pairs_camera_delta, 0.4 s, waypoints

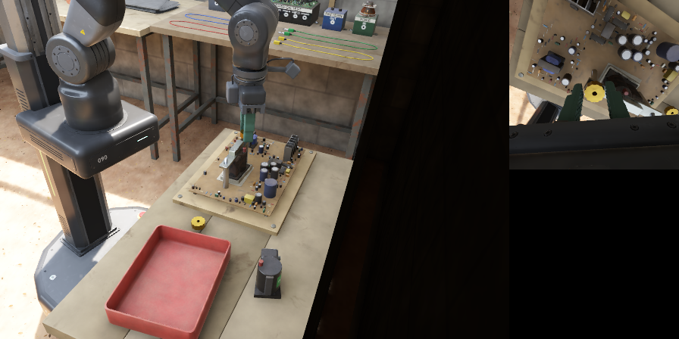R -17 -83 836, -6 80 59, 20 59 -78, 30. Camera 1375, 6 -80 -59

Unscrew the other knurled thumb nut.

position x=+0 y=+0 z=+0 rotation rx=-0.5 ry=+7.6 rz=+5.7 grip=-9
